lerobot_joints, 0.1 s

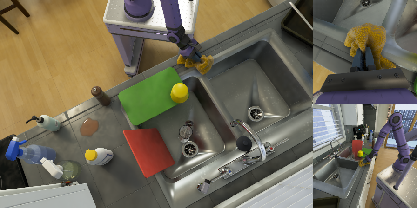R joints -42 24 2 140 148 34 9, 556 331 231, 27 70 -66, 93 -36 1, 8. Camera 1155 278 1399, -26 -10 -96, -18 98 -5
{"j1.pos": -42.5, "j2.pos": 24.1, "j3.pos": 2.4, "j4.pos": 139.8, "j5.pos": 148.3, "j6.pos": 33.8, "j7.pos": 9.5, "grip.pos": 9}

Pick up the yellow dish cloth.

{"j1.pos": -41.1, "j2.pos": 20.6, "j3.pos": 3.6, "j4.pos": 139.5, "j5.pos": 145.7, "j6.pos": 30.4, "j7.pos": 12.8, "grip.pos": 5}
